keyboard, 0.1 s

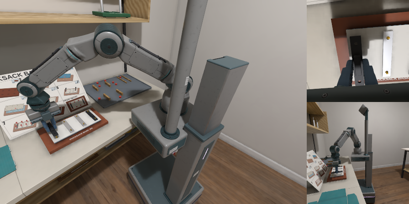R -449 518 486, 0 100 0, 67 0 75, 19. Base. Camera 593, 5 56 83, 100 -8 0

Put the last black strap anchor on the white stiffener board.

> f6 w1 x19
